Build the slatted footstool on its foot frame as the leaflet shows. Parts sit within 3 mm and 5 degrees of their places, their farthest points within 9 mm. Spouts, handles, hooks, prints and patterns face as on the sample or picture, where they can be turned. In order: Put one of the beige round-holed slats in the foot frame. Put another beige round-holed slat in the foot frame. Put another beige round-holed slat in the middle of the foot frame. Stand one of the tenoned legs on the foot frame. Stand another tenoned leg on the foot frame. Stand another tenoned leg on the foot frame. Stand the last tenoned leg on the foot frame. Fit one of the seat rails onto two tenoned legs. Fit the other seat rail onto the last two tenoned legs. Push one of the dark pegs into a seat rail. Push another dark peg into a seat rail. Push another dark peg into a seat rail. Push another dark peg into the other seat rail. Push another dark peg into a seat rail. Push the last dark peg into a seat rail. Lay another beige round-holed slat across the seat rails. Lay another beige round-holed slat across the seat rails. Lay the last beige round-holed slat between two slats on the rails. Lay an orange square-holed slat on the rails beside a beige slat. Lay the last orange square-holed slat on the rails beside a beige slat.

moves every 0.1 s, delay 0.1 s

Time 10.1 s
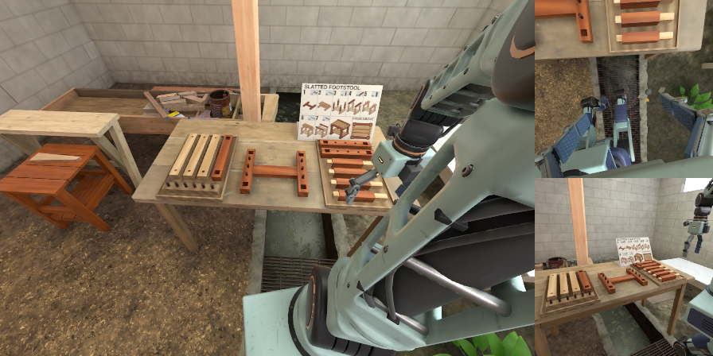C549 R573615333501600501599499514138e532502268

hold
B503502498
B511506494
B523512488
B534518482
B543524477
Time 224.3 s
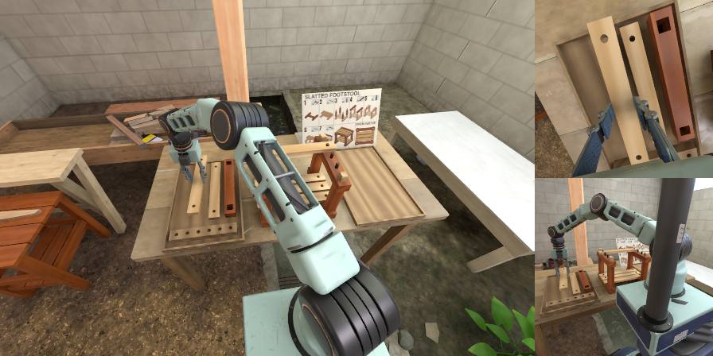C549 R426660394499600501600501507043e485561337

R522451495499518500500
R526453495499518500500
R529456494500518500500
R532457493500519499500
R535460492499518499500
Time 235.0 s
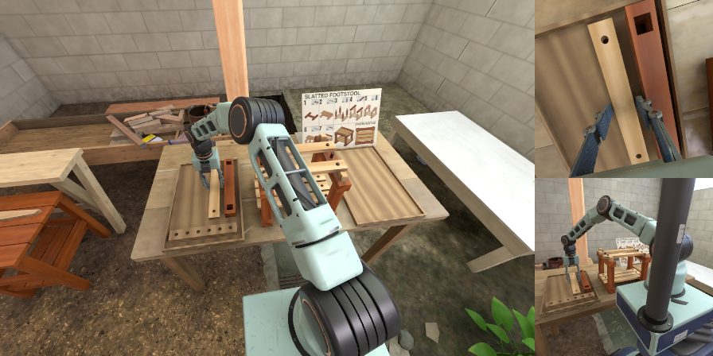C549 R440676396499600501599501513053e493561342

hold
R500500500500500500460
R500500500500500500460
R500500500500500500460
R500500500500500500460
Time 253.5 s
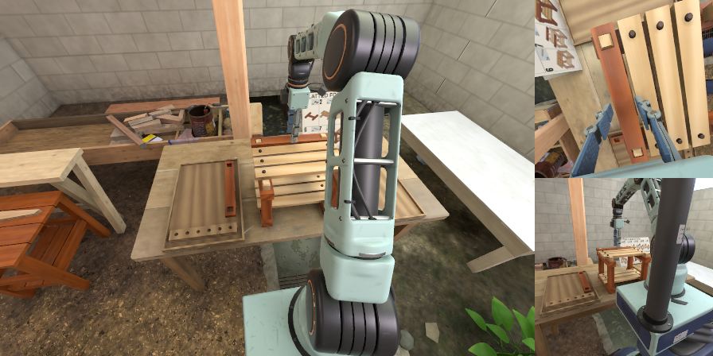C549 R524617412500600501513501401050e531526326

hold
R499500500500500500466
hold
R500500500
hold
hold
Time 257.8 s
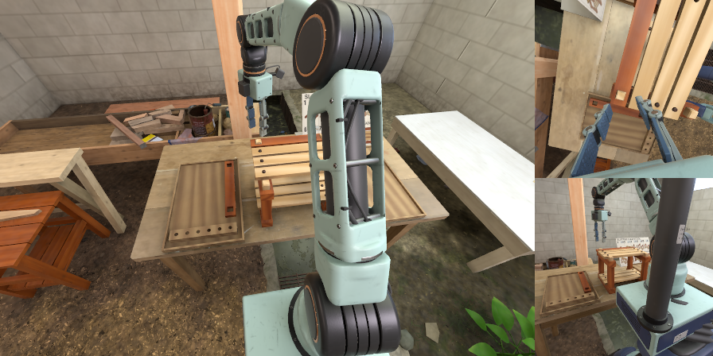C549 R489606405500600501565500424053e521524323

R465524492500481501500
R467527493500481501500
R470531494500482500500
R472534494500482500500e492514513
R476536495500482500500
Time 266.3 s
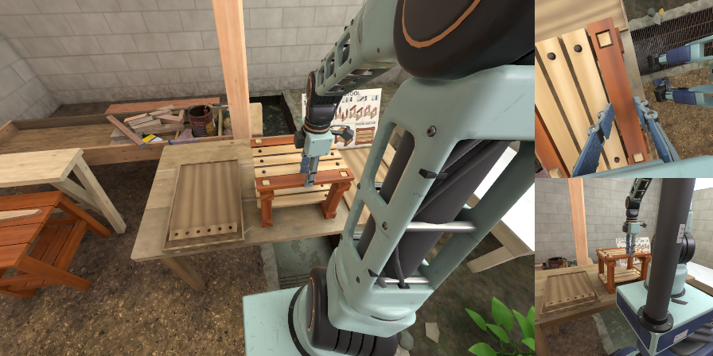C549 R531621360501600501514501401043e530504285

R500500500500500500510
R500500500500500500507
hold
hold
R500497500
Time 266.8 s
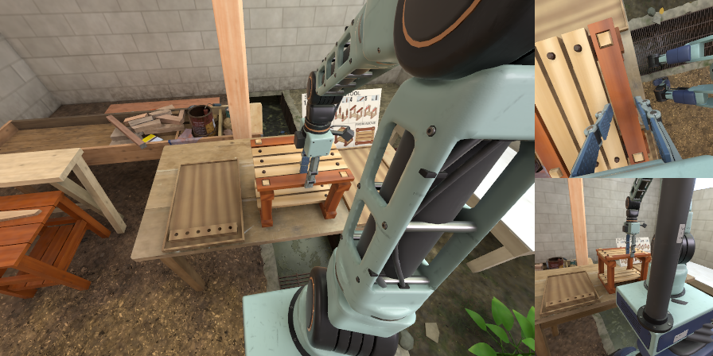C549 R531621360501600501514501401050e530504285

R500491500
R500490500500501501500
R500494500
R500497500499500500500
hold
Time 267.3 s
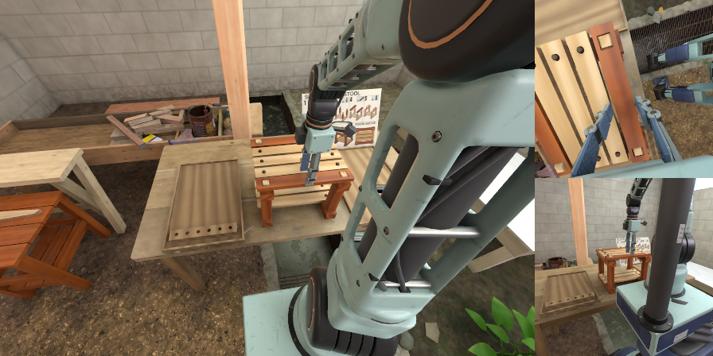C549 R531618360500600501513501401050e530504283

hold
hold
R500500500500500500466
hold
hold
hold
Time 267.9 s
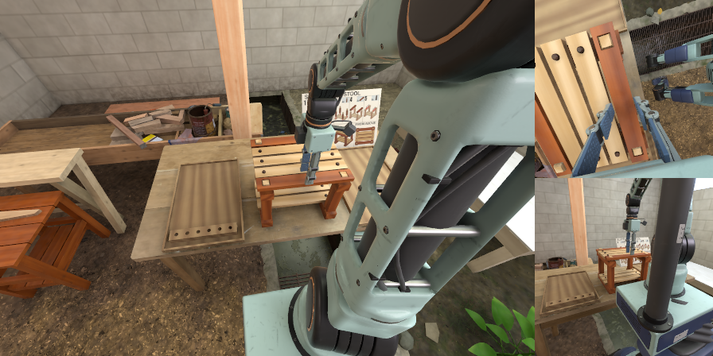C549 R531617360500600500514500401040e530504283

hold
hold
R500504500
R500510500
R500514500
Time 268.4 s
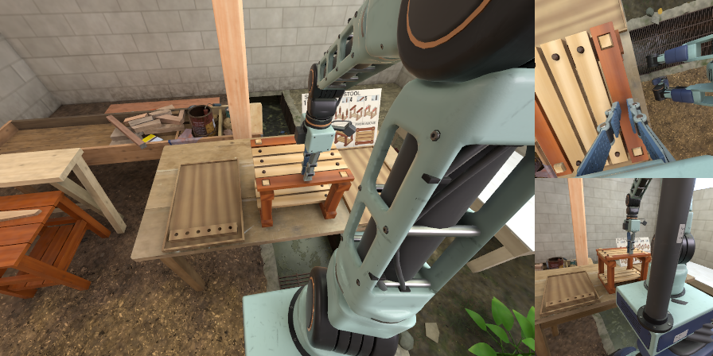C549 R531618360500600501514501401016e530504284

R500513499
R500514498
R500517498
R500515498
hold
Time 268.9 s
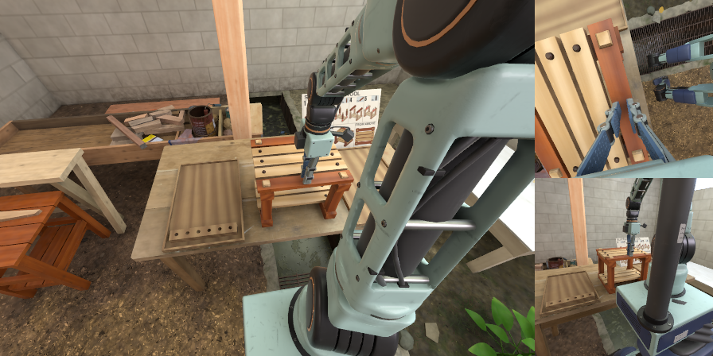C548 R531621360500600501514501401016e531504286

R500515498
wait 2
R500509499
R500502501
R499493501
R497482500
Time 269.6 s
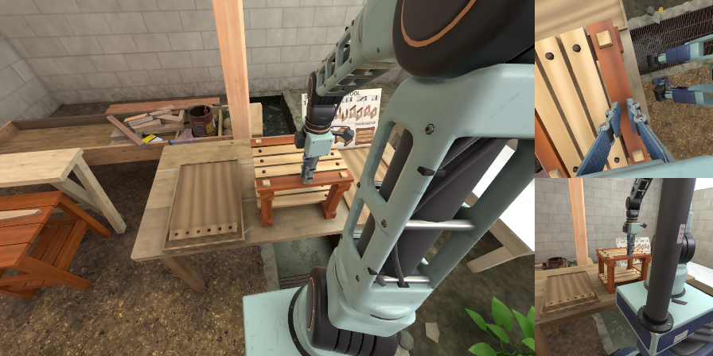C549 R531621360500600501514501401016e530504285

R489473498
R478470497500500500540
R468474496500500500540
R462478495500500500540
R459482494500500500540
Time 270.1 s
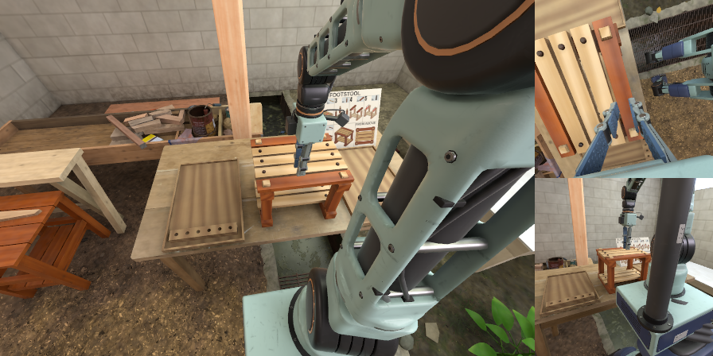C549 R522608359500600501514501401030e528503278

R461486494500500500540
R469489496500500500533
R478491497500500501500
R486494498
R491495499
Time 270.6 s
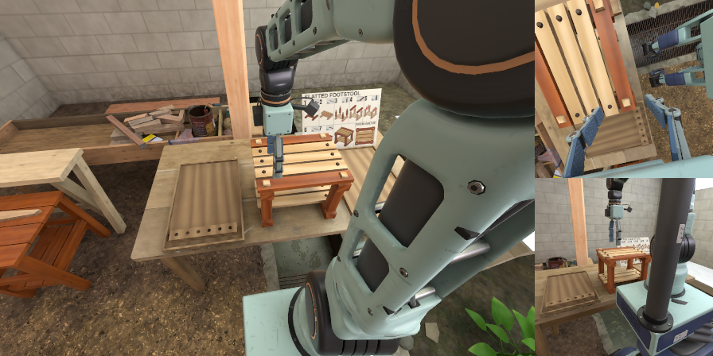C549 R504601356501600501514501401090e526502275

R495498500
R498499500
hold
hold
hold
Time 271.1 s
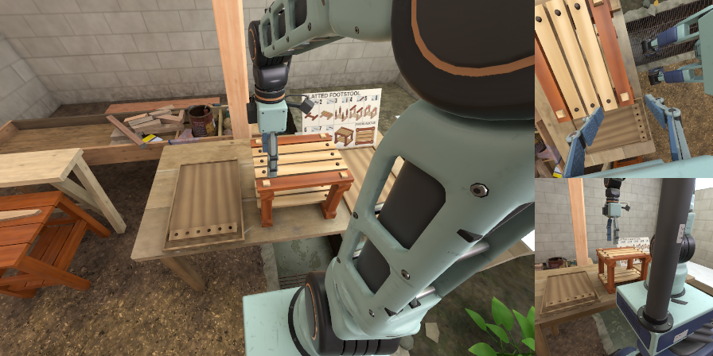C549 R501599356500600501514501401090e526502275

hold
hold
hold
hold
hold
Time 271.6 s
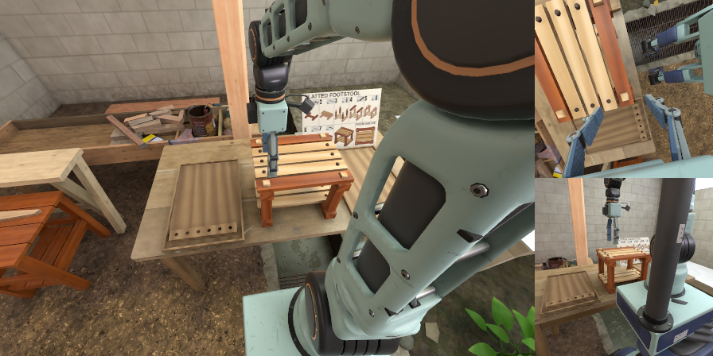C549 R501599356500600501514501401090e526502275

done
